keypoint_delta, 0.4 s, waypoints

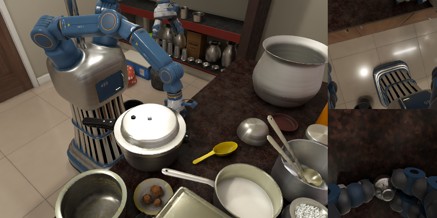R 60 659 705, 15 97 -20, -48 -10 -87, 17, tips 0 -20 107, 16 19 109, -16 19 109. L 14 391 1003, 12 93 -34, -77 -13 -63, 115, tips 0 72 116, 15 -70 118, -15 -71 117. Camera 675, 0 64 77, 100 0 0

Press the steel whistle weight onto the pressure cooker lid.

R500490502494498485508500510t500503499i499496497m501496498 L500500500t500500500i500501500m500501501
